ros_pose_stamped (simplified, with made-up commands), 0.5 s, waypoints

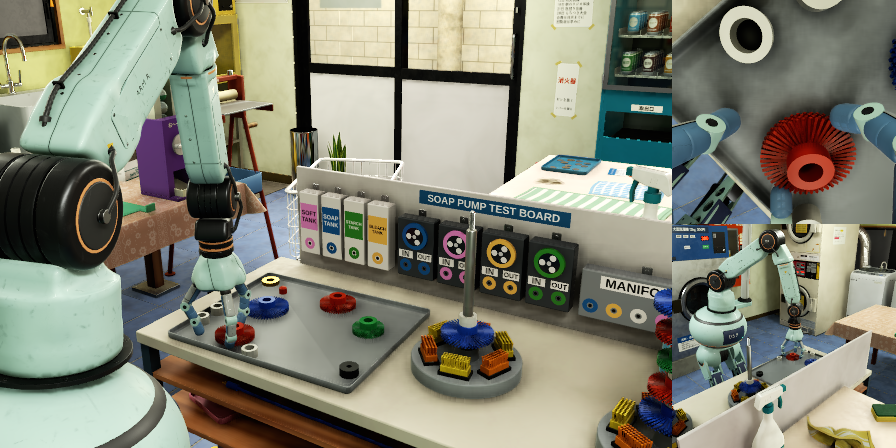R 383 157 771, -1 0 -100, 48 -88 0, 75, tips 0 -43 146, 41 21 146, -42 22 146. Base. Camera -434 -653 1359, 78 53 -33, 56 -83 -2
pose: {position: {x: 0.3835, y: 0.1567, z: 0.7706}, orientation: {x: 0.969, y: 0.249, z: -0.003, w: 0.001}}
gripper: {position: 0.0747}
thumb: {thumb_x: 0.0000, thumb_y: -0.0431, thumb_z: 0.1457}
index: {index_x: 0.0405, index_y: 0.0214, index_z: 0.1463}
middle: {middle_x: -0.0420, middle_y: 0.0215, middle_z: 0.1464}
base: {forward: 0.0000, left: 0.0000, turn_left: 0.000}

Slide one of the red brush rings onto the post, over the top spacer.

pose: {position: {x: 0.3946, y: 0.1401, z: 0.8406}, orientation: {x: 0.969, y: 0.249, z: -0.003, w: 0.001}}
gripper: {position: 0.0638}
thumb: {thumb_x: 0.0000, thumb_y: -0.0457, thumb_z: 0.1467}
index: {index_x: 0.0380, index_y: 0.0243, index_z: 0.1474}
middle: {middle_x: -0.0378, middle_y: 0.0232, middle_z: 0.1465}
base: {forward: -0.0001, left: -0.0001, turn_left: 0.000}
